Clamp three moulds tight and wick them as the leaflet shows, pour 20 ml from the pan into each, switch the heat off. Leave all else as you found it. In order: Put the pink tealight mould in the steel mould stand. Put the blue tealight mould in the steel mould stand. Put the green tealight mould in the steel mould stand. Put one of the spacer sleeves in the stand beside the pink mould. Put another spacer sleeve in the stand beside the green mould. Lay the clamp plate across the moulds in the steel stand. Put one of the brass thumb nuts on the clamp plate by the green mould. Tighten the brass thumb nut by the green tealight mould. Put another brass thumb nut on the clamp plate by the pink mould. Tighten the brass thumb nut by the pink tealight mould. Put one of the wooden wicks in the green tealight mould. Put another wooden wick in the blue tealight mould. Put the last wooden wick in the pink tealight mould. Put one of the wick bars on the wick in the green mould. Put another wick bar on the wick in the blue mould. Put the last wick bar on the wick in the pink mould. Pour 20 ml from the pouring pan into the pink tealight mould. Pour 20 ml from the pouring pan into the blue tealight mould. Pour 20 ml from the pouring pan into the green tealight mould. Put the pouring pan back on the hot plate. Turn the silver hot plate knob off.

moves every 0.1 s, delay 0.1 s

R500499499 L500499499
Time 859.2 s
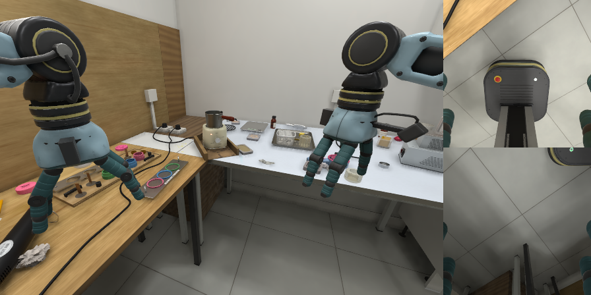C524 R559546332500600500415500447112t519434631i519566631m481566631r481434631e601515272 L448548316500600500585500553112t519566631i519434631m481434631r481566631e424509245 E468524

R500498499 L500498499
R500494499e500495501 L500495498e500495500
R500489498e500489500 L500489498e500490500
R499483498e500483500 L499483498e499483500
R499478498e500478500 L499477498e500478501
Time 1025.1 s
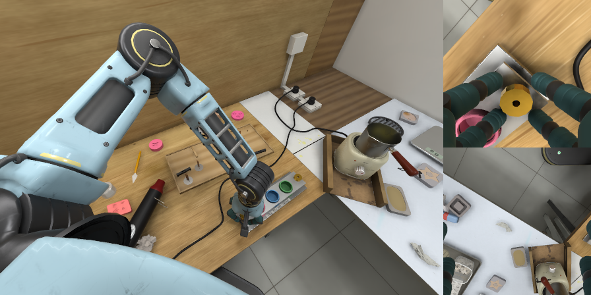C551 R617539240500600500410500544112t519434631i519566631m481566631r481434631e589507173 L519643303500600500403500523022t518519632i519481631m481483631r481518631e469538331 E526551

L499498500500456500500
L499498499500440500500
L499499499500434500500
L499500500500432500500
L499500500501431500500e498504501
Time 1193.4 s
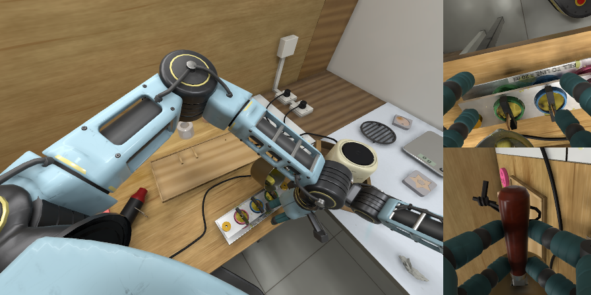C551 R563630338442533575508593464014t519485630i519515630m481514630r481487630e617565240 L547630301495599513404499471070t519543631i519457631m481457631r481543631e486545324 E526551

hold
hold
hold
hold
hold
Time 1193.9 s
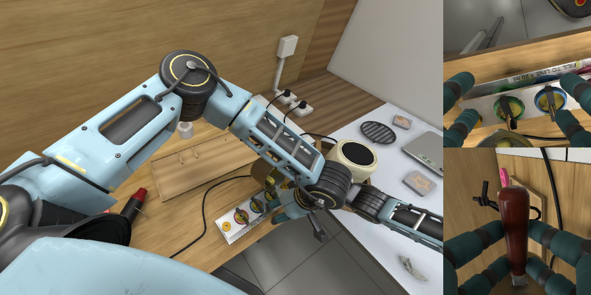C551 R563630338442533575508593464014t519485630i519515630m481514630r481487630e617565240 L547630301495599513404499471070t519543631i519457631m481457631r481543631e486545324 E526551

hold
hold
hold
hold
hold
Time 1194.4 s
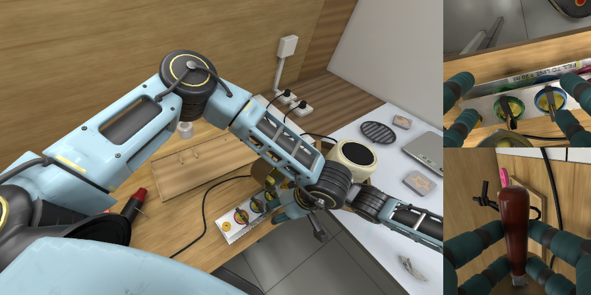C551 R563630338442533575508593464014t519485630i519515630m481514630r481487630e617565240 L547630301495599513404499471070t519543631i519457631m481457631r481543631e486545324 E526551

hold
hold
R499497500498500499500 L498498498
R499494500496500497500 L496495496
R500490500491501495500 L494491493
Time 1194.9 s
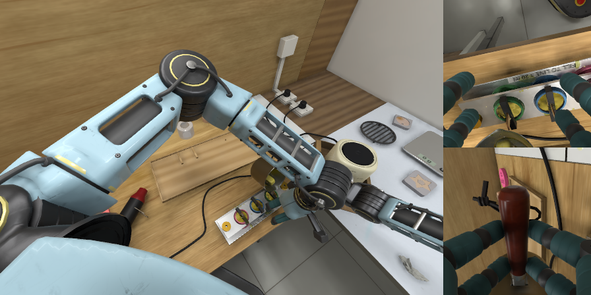C551 R563629338443536574509592463014t519485630i519515630m481514630r481487630e617564240 L547629300495599513404499471070t519543631i519457631m481457631r481543631e486545324 E526551

R502487499487502492500 L491488490
R507484498484505491500 L489484486
R511482496482507490500 L487482484
R516482494482511490500 L486480483
R519482493481514490500 L486479482
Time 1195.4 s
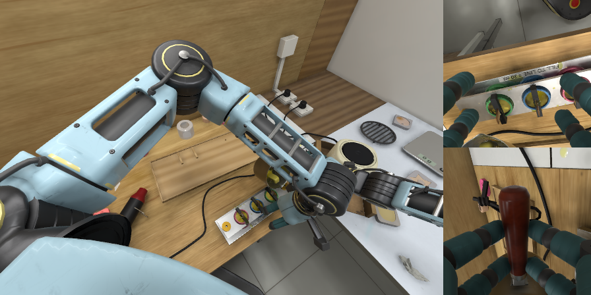C551 R567623337454558568516580442014t519485630i519515630m481514630r481488630e617545244 L543623295496599513404500471070t519543631i519457631m481457631r481543631e484541325 E526551

R522483492482516491500e480441513 L485479482
R524484492482518492500e481450508 L486479482
R524485491482518493500e487465502 L487482484
R521486490481518495500e493479498 L489484486
R519487490481518496500e500492495 L491488489
